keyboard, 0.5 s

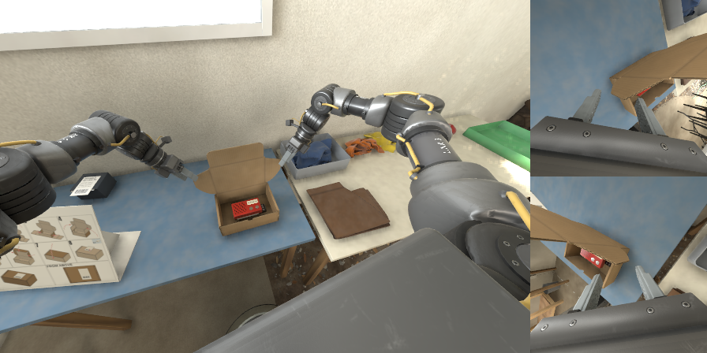R 86 508 554, -47 87 -16, 48 41 77, 59. L -295 508 459, 48 87 13, 83 -40 -38, 60. Base. Camera 1519, 0 74 68, 100 0 0

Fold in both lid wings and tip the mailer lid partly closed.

R> a6 w10
